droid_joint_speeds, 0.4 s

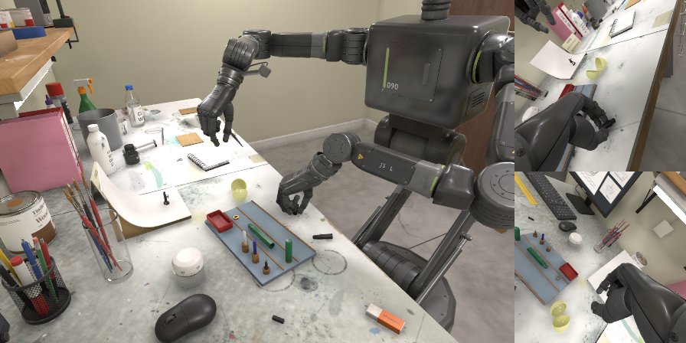R joints 97 54 -89 104 69 -63 41, 549 -216 187, 0 0 -100, 97 26 0, 7, tips 15 31 124, 15 62 125, 7 44 74, -10 40 66, -21 39 60. L joints 59 23 -76 104 40 -63 30, 439 -43 14, 0 -1 -100, -66 75 -1, 9, tips 15 -34 124, 24 -58 125, 6 -58 125, -10 -40 66, -21 -39 59. Torso joints 247. Base. Camera 898 478 511, -48 -73 -48, -82 57 -4

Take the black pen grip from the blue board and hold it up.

[0.00, 0.00, 0.00, 0.00, 0.00, 0.00, 0.00, 0.93, 0.000, 0.000, 0.000, 0.000, 0.000, 0.000, 0.000, 0.000, 0.000, 0.000, 0.000, 0.000, 0.000, 0.000, 0.000, 0.00, 0.00, 0.00, 0.00, 0.00, 0.00, 0.00, 0.95, 0.002, -0.002, -0.002, -0.002, -0.001, -0.001, 0.000, -0.001, -0.002, 0.000, 0.000, -0.008, -0.001, 0.000, -0.006, 0.000, 0.000, 0.000, 0.000]
